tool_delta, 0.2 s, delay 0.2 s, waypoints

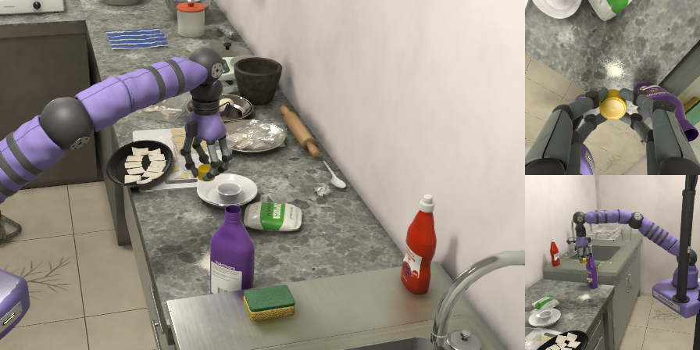R -98 866 1556, 0 100 0, 79 0 -61, 14, tips 21 -12 145, 18 17 145, -18 15 145, -18 -14 145. Camera 1126, 2 49 87, 100 -3 0

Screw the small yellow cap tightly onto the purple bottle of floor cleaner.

R461572451500500478487t497518491i502472486m502474487r502527486
